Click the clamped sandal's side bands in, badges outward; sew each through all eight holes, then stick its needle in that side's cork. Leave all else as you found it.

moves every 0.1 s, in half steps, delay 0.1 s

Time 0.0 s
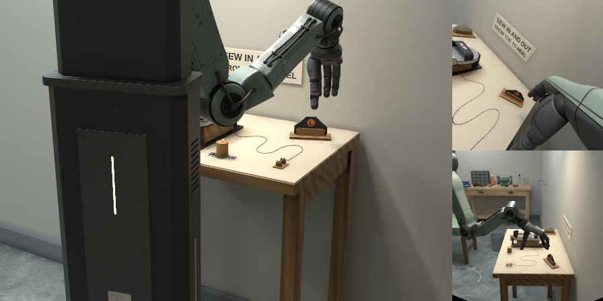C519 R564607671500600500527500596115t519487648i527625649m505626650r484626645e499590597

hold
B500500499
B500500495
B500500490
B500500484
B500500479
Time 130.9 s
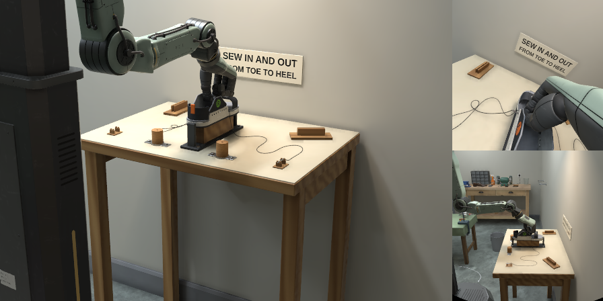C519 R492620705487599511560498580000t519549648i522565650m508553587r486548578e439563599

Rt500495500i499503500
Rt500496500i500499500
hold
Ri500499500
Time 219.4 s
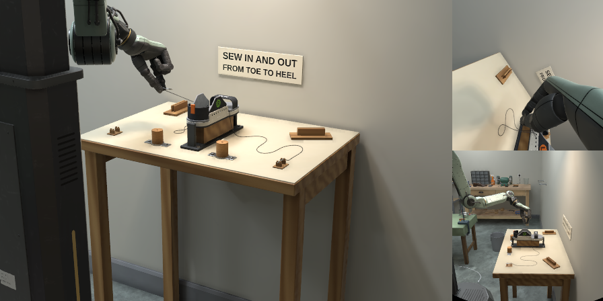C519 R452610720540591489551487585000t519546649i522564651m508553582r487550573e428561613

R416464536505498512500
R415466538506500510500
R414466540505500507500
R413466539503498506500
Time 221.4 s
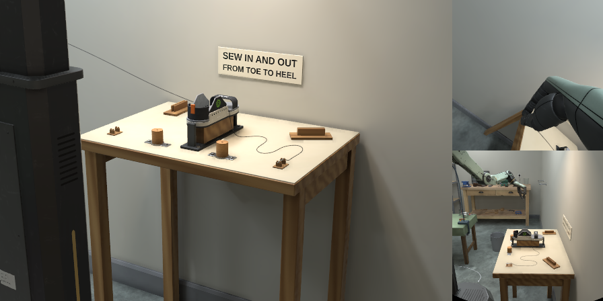C519 R366578757520598501551488585000t518547650i522564651m508553581r487550571e389526655

Ri501493498
hold
hold
hold
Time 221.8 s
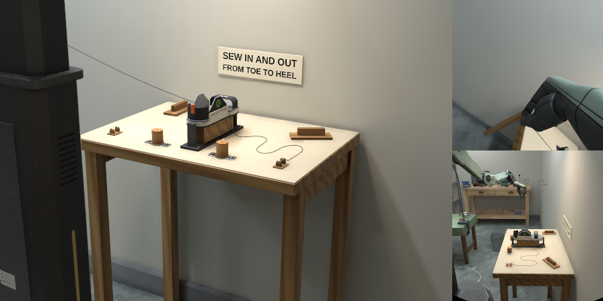C519 R365578756520598502551488585000t518547650i522563651m508553582r487549572e389526655

hold
hold
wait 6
R494498503
R487494507
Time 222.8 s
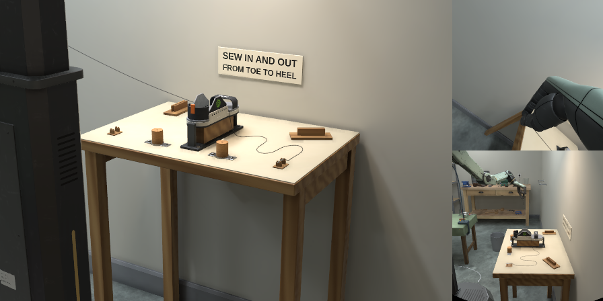C519 R365578756520598502551488585000t518547650i522563651m508553582r487549572e389526655

R484492507
R485496506
R488496505
R492496502
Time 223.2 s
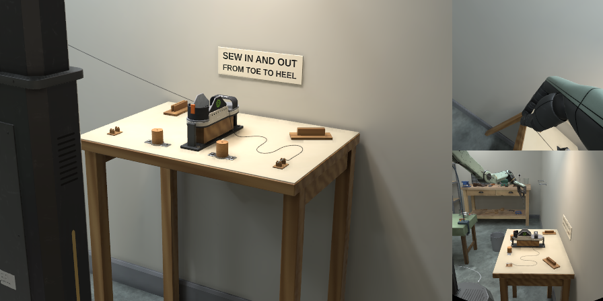C519 R362577758520598502551488585000t518547650i522563651m508553582r487549572e386522657

hold
hold
hold
hold
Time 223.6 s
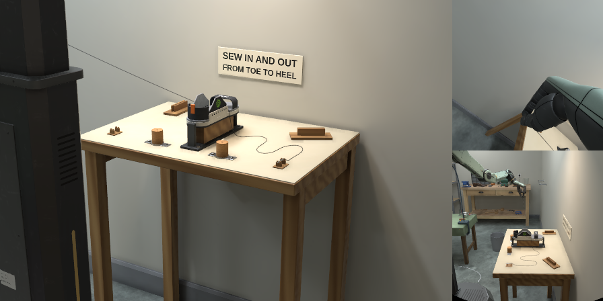C519 R361577758520598502551488585000t518547650i522563651m508553582r487549572e386521657

hold
hold
hold
hold
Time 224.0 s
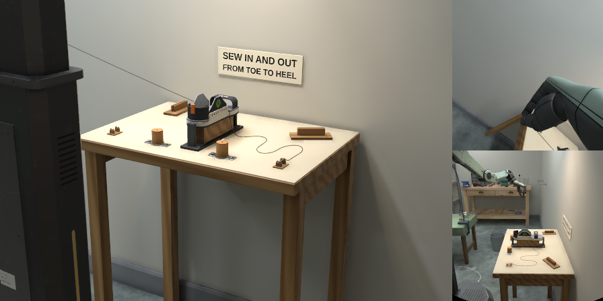C519 R361577758520598502551488585000t518547650i522563651m508553582r487549572e386521657

R499500502
R494498503
R491494504
R489496503
R492498502
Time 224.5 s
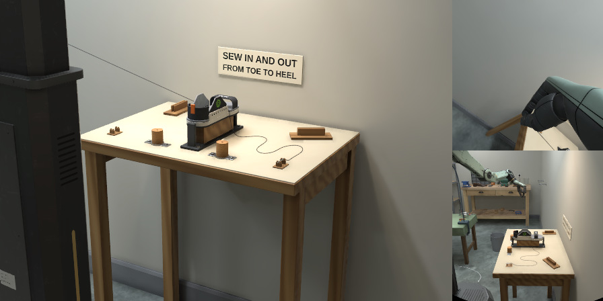C519 R360577759520598502551488585000t518547650i522563651m508553582r487549572e385519658

hold
R500498500
hold
hold
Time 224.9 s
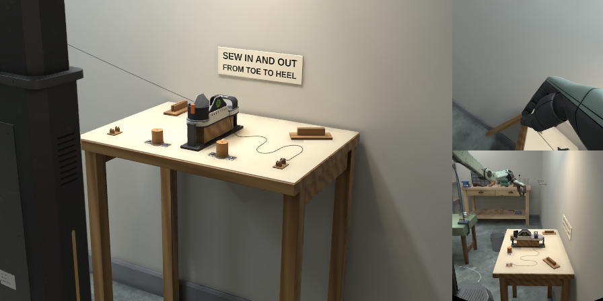C519 R359576759520598502551488585000t518547650i522563651m508553582r487549572e384518659

hold
hold
hold
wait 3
R496498503
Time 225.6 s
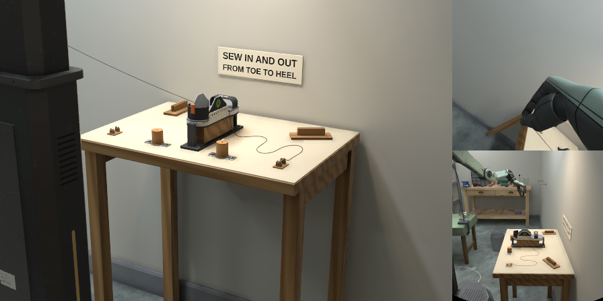C519 R359576759520598502551488585000t518547650i522563651m508553582r487549572e384518659

R494498503
R495498502
hold
hold
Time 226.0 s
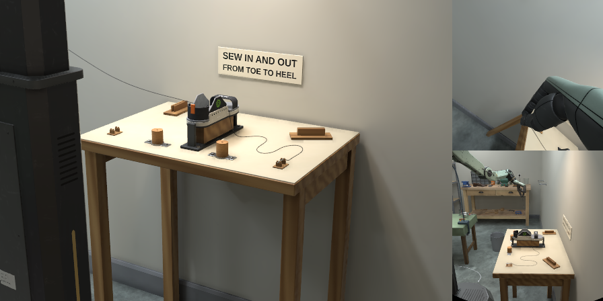C519 R358576760520598502551488585000t518547650i522563651m508553582r487549572e383516659

hold
hold
hold
hold
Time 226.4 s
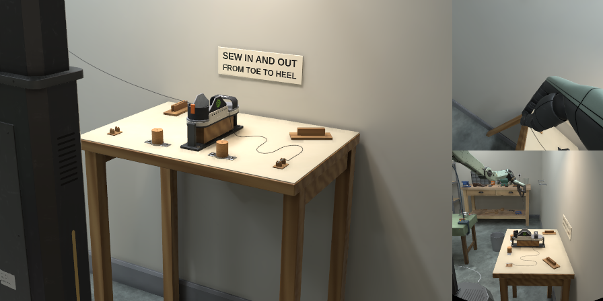C519 R358576760520598502551488585000t518547650i522563651m508553582r487549572e383516659

hold
hold
hold
hold
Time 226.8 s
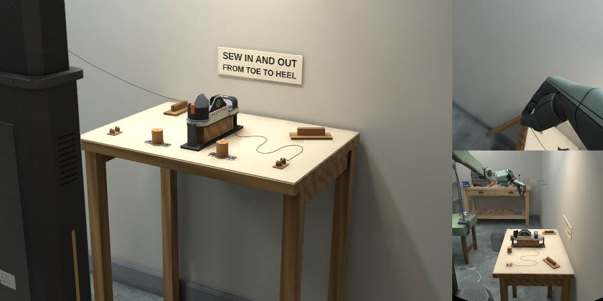C519 R358576760520598502551488585000t518547650i522563651m508553582r487549572e383516659

hold
hold
hold
hold
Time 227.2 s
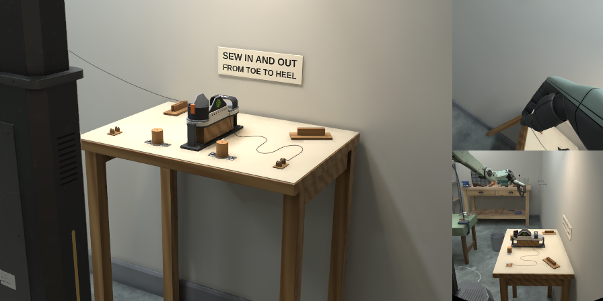C519 R358576760520598502551488585000t518547650i522563651m508553582r487549572e383516659

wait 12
R505500498
R523506496498500499500
R543516492497502496500
R563524489497502496500
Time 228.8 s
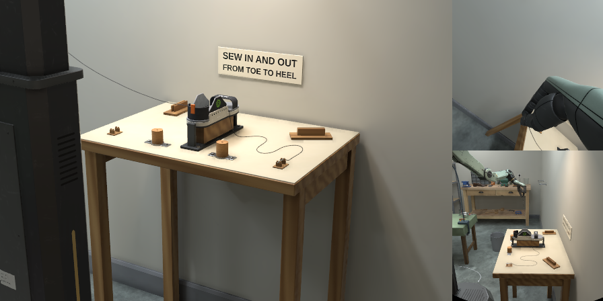C519 R361577759521598501551489585000t518547650i522563651m508553582r487549572e384518659

R573526488497500494500
R578528486497500494500
R576528487497502494500
R566524488497502494500
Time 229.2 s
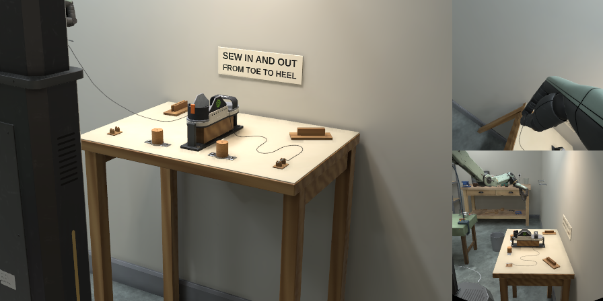C519 R378583756524597499551488585000t518547650i522563651m508553582r487549572e393529655

R551518490496502495500
R529510493
R508502498
R500500500501500498500
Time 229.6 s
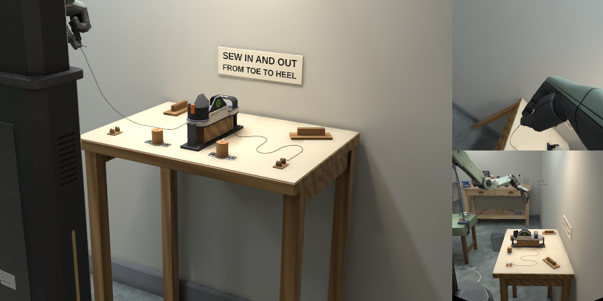C519 R387586755527596496552489585000t518547650i522563651m508553582r487549572e399534652

hold
hold
hold
hold
hold
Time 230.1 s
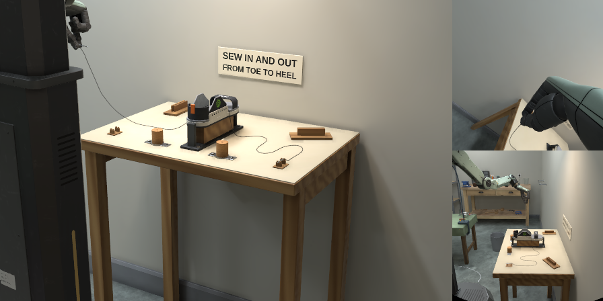C519 R387586755527596496552488585000t518547650i522563651m508553582r487549572e398534652

hold
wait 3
R527512492502500496500
R557524483506502494500
R579534477508502490500
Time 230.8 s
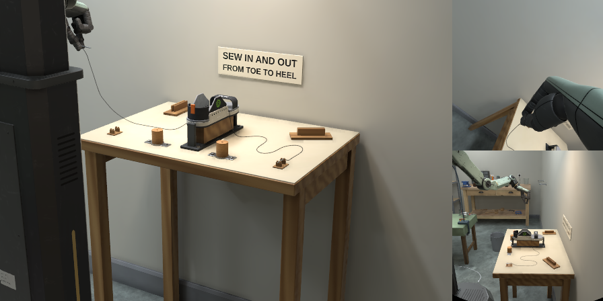C519 R391588754529596497552486585000t518547650i522563651m508553582r487549572e400535651

R590536474509502489500
R592540471509504487500
R591540468510504485500
R588540464510504485500
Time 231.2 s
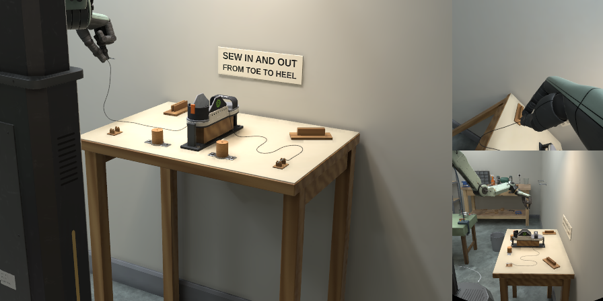C519 R411596748537593503552476582000t518547650i522563651m508553582r487549572e409546641

R587542459509504487500
R583542452510502485500
R581542449510502485500
R580540446510504485500
